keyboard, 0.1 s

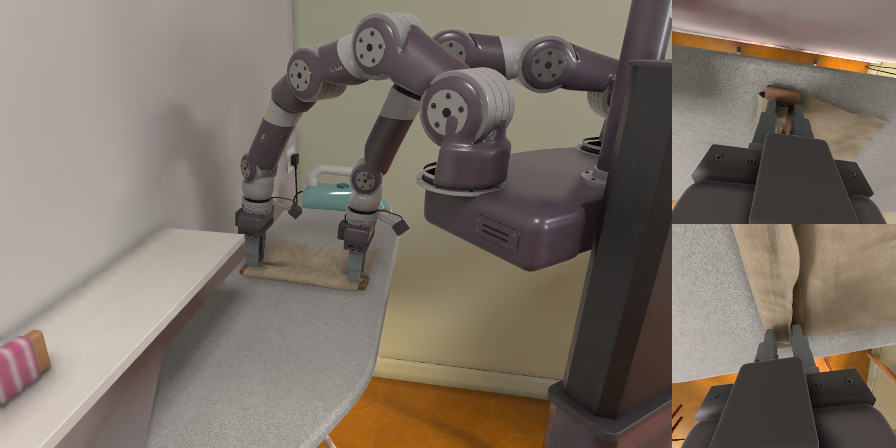R 45 497 944, -8 100 2, 25 0 97, 24. L -189 496 1015, -10 99 3, 24 0 97, 24. Base. Camera 1410, 0 37 93, 100 0 0

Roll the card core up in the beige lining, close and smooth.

R> d3 w8 L> d1 w8
